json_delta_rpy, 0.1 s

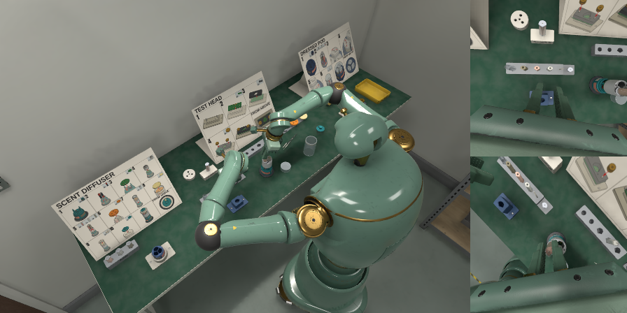R 459 78 1005, 14 24 -96, 86 -51 0, 14. L 465 263 1004, 34 -7 -94, -21 -98 0, 24. Base. Camera -145 656 2090, 50 -35 -79, -63 -78 -6

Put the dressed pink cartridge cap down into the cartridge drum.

{"right": {"position": {"x": 0.9, "y": -2.7, "z": -0.3}, "grip": 0.07}}
